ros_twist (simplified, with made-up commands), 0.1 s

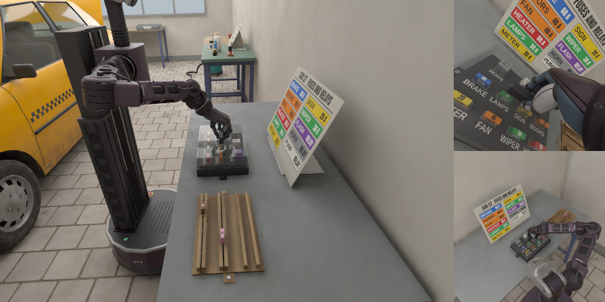R 474 -258 90, 2 0 -100, 99 13 2, 9, tips 12 28 104, 21 49 105, 5 50 105, -9 36 47, -18 35 43. Base. Camera 584 -1092 526, -9 85 -51, 100 9 -2

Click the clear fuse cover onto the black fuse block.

twist: {linear: {x: 0.003, y: 0.003, z: 0.032}, angular: {x: 0.00, y: 0.00, z: 0.00}}
gripper: {position: 0.000}
thumb: {thumb_x: 0.000, thumb_y: 0.000, thumb_z: 0.000}
index: {index_x: 0.000, index_y: 0.000, index_z: 0.000}
middle: {middle_x: 0.000, middle_y: 0.000, middle_z: 0.000}
ring: {ring_x: 0.000, ring_y: 0.000, ring_z: 0.000}
little: {little_x: 0.000, little_y: 0.000, little_z: 0.000}
cmd_vel: {linear: {x: 0.000, y: 0.000}, angular: {z: 0.00}}
